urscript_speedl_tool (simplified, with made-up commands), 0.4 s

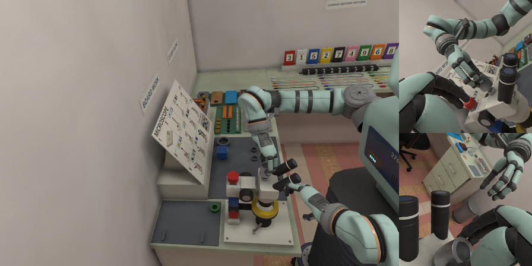R 136 570 530, -4 100 1, 22 2 -98, 27, tips 12 18 104, 18 58 105, 4 58 105. L 183 556 381, -22 88 42, 40 47 -79, 54, tips 12 -6 105, 17 -73 105, 3 -73 105. Base. Camera 1681, -8 62 78, 99 12 0

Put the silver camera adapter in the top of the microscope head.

right: speedl(in_tool([-0.002, 0.001, 0.011, -0.01, 0.02, 0.00]), a=5)
right: rq_move(216)
right: set_thumb([0.001, 0.006, -0.002])
right: set_index([-0.001, -0.003, -0.002])
right: set_middle([0.000, 0.000, 0.000])
left: speedl(in_tool([0.000, 0.000, 0.000, 0.00, 0.00, 0.00]), a=5)
left: rq_move(84)
left: set_thumb([0.000, 0.000, 0.000])
left: set_index([0.000, 0.000, 0.000])
left: set_middle([0.000, 0.000, 0.000])
set_base([0.000, 0.000, 0.000])
